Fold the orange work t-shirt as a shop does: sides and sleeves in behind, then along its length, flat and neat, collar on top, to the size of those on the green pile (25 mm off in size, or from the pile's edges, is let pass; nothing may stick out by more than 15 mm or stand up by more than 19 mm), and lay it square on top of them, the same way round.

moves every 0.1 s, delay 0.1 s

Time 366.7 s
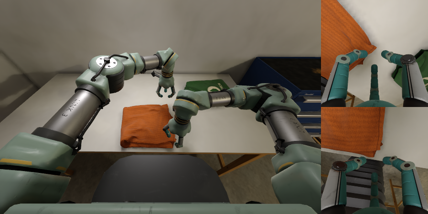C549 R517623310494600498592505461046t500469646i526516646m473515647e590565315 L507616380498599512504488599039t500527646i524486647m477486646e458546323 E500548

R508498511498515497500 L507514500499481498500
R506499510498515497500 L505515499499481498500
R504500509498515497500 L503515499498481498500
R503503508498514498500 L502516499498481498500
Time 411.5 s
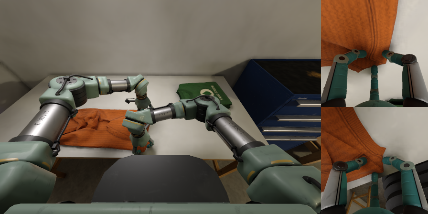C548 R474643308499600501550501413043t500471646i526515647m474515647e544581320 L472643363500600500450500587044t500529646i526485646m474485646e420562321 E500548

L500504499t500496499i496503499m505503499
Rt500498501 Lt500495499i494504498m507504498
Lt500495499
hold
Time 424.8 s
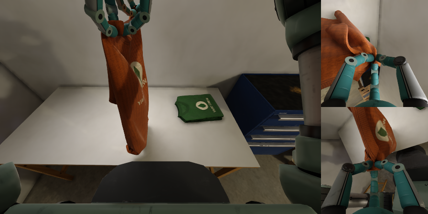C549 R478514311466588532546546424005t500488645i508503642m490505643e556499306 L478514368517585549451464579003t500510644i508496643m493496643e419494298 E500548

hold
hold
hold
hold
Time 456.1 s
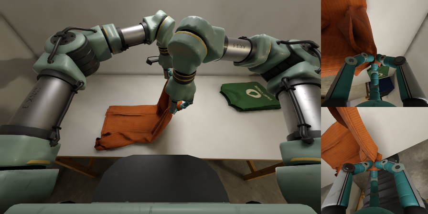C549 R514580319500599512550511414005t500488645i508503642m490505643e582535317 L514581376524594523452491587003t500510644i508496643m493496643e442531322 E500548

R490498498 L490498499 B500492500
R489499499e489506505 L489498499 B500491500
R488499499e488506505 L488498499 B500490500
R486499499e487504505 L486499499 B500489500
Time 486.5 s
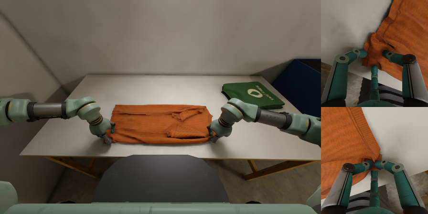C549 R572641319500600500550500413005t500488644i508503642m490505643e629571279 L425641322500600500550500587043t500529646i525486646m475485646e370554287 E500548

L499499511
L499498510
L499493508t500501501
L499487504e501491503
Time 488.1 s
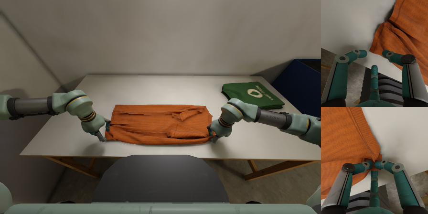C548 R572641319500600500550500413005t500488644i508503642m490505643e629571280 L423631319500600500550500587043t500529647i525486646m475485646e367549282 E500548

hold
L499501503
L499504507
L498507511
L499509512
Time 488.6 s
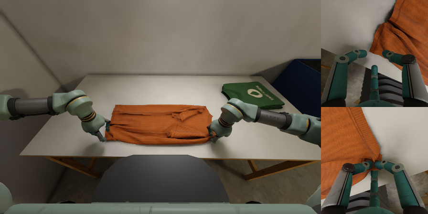C549 R572641319500600500550500413005t500488644i508503642m490505643e629571280 L423631319500600500550500587043t500529647i525486646m475485646e367549283 E500548

L499511511
L499513508
L499514504
L499515501
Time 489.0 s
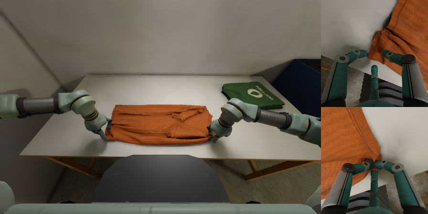C549 R572642319500600500550500413005t500488644i508503642m490505643e629571279 L422635323500600500550500587043t500529647i525486646m475485646e369551285 E500548

L500515500
L500516499
L500514499
L500513499
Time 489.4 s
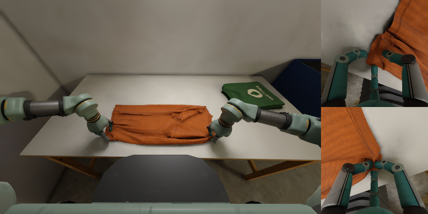C549 R572641319500600500550500413005t500488644i508503642m490505643e629571279 L422641324500600500550500587043t500529647i525486646m475485646e369554286 E500548

L500508499
hold
Lt500503501m500500501
hold
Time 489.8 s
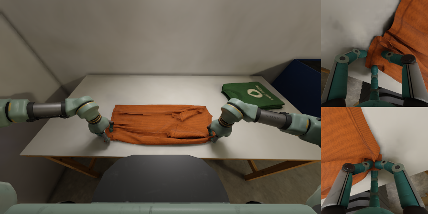C548 R571642319500600500550500413005t500488644i508503642m490505643e629571280 L422643325500600501550499587041t500527646i525486646m475486646e369555286 E500548

Lt500504501m499499501
Lt500505502
hold
Lt500505502
Lt500506502
Lt500504502i499500500m501500500
Lt500501501i497502499m504502499
Lt500496499i493504497m508504497
Lt500493498i489506496m512507495
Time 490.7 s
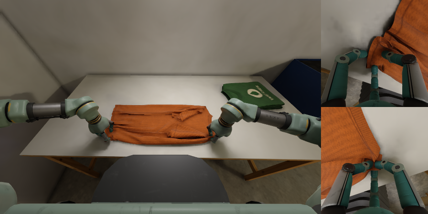C548 R571642319500600500550500413005t500488644i508503642m490505643e629571280 L422643324501600501550499587039t500527645i524486646m476487646e369555286 E500548

hold
L499504497t500493499i491505497m509505497
Lt500494499m506503498
Lt500496500m504502499
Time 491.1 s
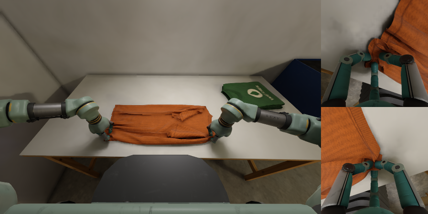C549 R571642319500600500550500413005t500488644i508503642m490505643e629571280 L422643324501600501550499587017t500519643i513492642m488493642e369555286 E500548

Lt500499501i499501501m501500501
L500502497t500501502i501499502m499499502
Lm498499502
Lt500501502
hold
L501503497t500499501i498502499m502501499
hold
L501503496t500495499i493505497m507505497
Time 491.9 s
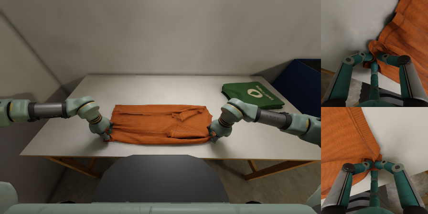C548 R571642319500600500550500413005t500488644i508503642m490505643e629571280 L423643325500600501550499587013t500516643i512493643m489493643e370555287 E500548

Lt500495499i493504497m507505497
Lt500493498i490506495m510506495
L500502497t500494498i491505495m509505495
Lt500493498i490506495m509506495
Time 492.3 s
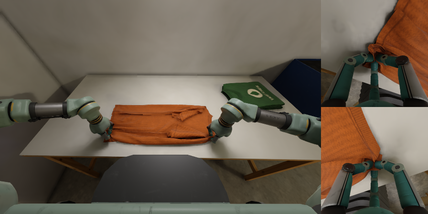C549 R571642319500600500550500413005t500488644i508503642m490505643e629571280 L423643324500600501550499587004t500512642i508495642m493495642e370556287 E500548

L500502497i490506494m510506494
L501502497t500490496i487508492m513508492
Li486509491m514509491
Lt500487494i483510488m516511488
Lt500486493i483511487m517511487
L501503497t500485492i481512485m519512485
Lt500485492m519513485
L501502497
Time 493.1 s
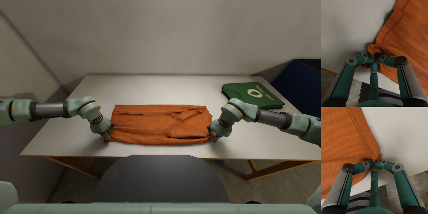C548 R572642319500600500550500413005t500488644i508503642m490505643e629571280 L424643325500600501550499587002t500510642i506495643m494494642e370556288 E500548

L501502497
hold
L501503497m520514484
hold
hold
Lt500485492
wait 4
R500495500 L500498497e503496504
R500491500 L499493496
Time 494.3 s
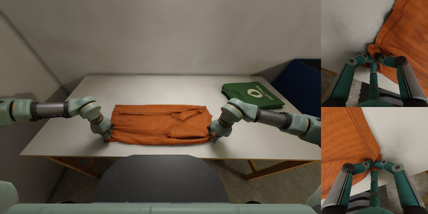C548 R572641319500600500550500413005t500488644i508503642m490505643e629571280 L424643325500600501550499587002t500510643i506495642m495494643e371556288 E500548

R500486501 L498487496
R501484501 L497483497i481513485
R501481501 L497479498
R501481502 L497477498
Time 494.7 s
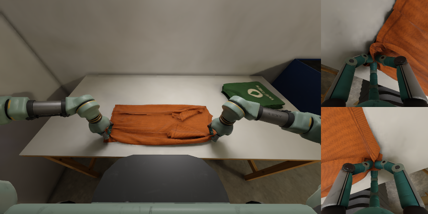C549 R572638319500600500550500413005t500488645i508503642m490505643e629570280 L423640323500600500550500587002t500510643i506495643m495494643e370553287 E500548

R500479502 L497476498t500484491
R500479502 L496476497
R500479502 L496477497
R500480502 L496477497
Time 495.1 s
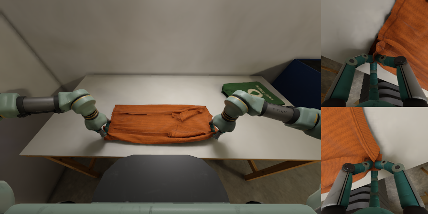C549 R572632320500600500550500414005t500488645i508503642m490505643e630567280 L422633323500600500550500587002t500510643i506495643m495494643e369549285 E500548

R500481501 L496478497
R500481501 L496479497
R500483501 L496481497
R500485501 L497484497
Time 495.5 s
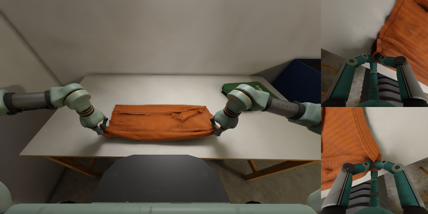C549 R572626321500600500550500414005t500488645i508503642m490505643e630564281 L421626322500600500550500587002t500510643i506495643m495494643e367546282 E500548

R500490500 L498489497
hold
hold
hold
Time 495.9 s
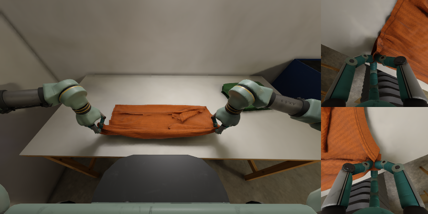C549 R572622321500600500550500413005t500488645i508503642m490505643e630562281 L420622322500600500550500587002t500510643i506495643m495494643e366545280 E500548

hold
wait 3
R500501498 L500501497
R500504497 L500504495
R500507496 L500507493
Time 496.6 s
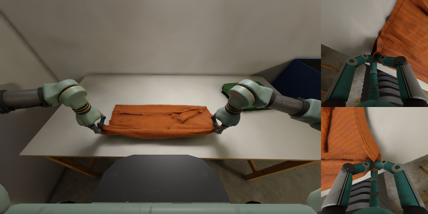C549 R572622321500600500550500414005t500488645i508503642m490505643e630562281 L420622322500600500550500587002t500510643i506495643m495494643e366545280 E500548

R500508495 L500509492
R500509495 L500510492
R500510494 L500511492
R500511495 L501512493
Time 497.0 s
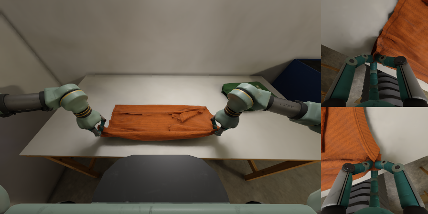C549 R572625320500600500550500414005t500488645i508503642m490505643e630564281 L420626319500600500550500587002t500510643i506495643m495494643e366546280 E500548

R500512495 L501513494
R500512496 L501513496
R500513497 L501514497
R500513498 L501514499
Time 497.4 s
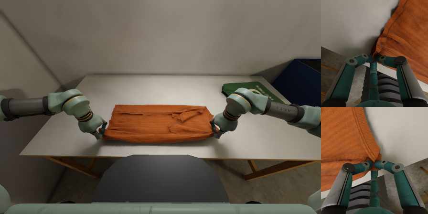C549 R572630319500600500550500414005t500488645i508503642m490505643e630566280 L421630318500600500550500587002t500510643i506495643m495494643e366548280 E500548

R500513499 L502515501
R500513499 L503514502
R501512499 L504514503
R501512499 L504512505
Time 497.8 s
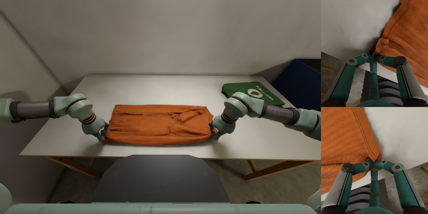C549 R572634319500600500550500413005t500488645i508503642m490505643e630568280 L421636318500600500550500587002t500510643i506495643m495494643e366551282 E500548

R500511499 L503510506
R500511499 L503508507e507501511
R500510500 L502507508
R500509500 L502506508
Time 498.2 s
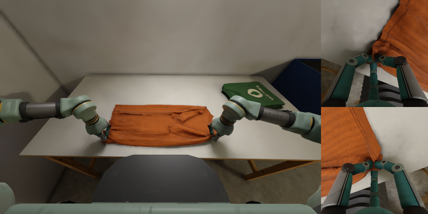C549 R572639319500600500550500413005t500488644i508503642m490505643e630570279 L422639321500600500550500587002t500510643i506495643m495494643e368553284 E500548

R500508501 L502504508t500486492i483511487m517513486
L502502505t500491496i489508492m511510492
L500500503t500493497i491507494m509508494
Lt500497499i496504497m504506497
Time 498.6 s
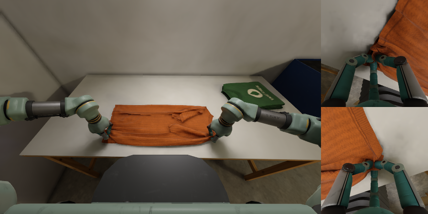C549 R572641319500600500550500413005t500488644i508503642m490505643e629571279 L423641323500600500550500587002t500510643i506495643m494494643e370553287 E500548

L497499499t500504501i504499501m496500501
L496499499t500513503i513493503m486495503
L495499499t500509503i509494503m490496503
L496497499t500513502i514492502m485492502
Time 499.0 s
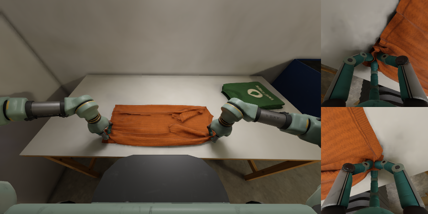C549 R572641319500600500550500413005t500488644i508503642m490505643e629572279 L422641323500600500550500587017t500518646i513492645m487492645e370553286 E500548

L496495499t500504501i505497501m494497501
L497492499t500509500i509495500m491495500
L498488499t500503500i503498500m497498500
L499482499t500507500i507496500m494496500
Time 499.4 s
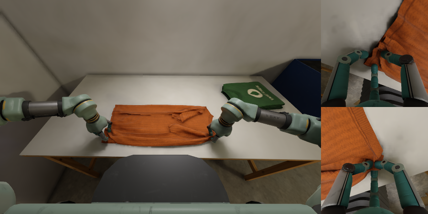C549 R572641319500600500550500413005t500488644i508503642m490505643e629572279 L421640323500600500550500587038t500527647i523487646m477487647e369553285 E500548

L501476499t500503500i503498500m497498500
L504472499t500507500i506497500m494497500
L509471499
L513474499
